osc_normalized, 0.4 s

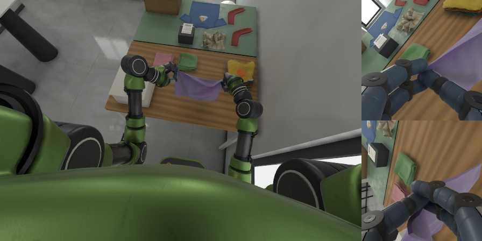R 554 -143 279, 70 20 -69, -60 -38 -71, 0, tips 0 0 142, 12 -3 143, -12 5 147. L 553 108 313, 78 -36 -51, -62 -53 -57, 0, tips 0 7 145, 12 -2 147, -12 2 146. Base. Camera 88 8 871, 35 5 -93, 15 -99 0

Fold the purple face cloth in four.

[0.000, 0.000, 0.000, 0.000, 0.000, 0.000, 1.00, 0.000, 0.000, 0.000, 0.000, 0.000, 0.000, 0.000, 0.000, 0.000, 0.000, 0.000, 0.000, 0.000, 0.000, 0.000, 0.99, 0.000, 0.000, 0.000, 0.000, 0.000, 0.000, 0.000, 0.000, 0.000, 0.000, 0.000, 0.000]
